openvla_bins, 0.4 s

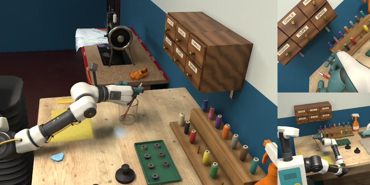R -19 -28 1171, 43 -25 87, 89 25 -37, 25, tips 17 20 109, 16 76 111, 7 44 73, -10 40 65, -21 39 58. Camera 699, 4 -87 -49

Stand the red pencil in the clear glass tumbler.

112 116 80 128 128 128 183 129 109 134 129 143 130 128 128 128 128 128 128 128 128 129
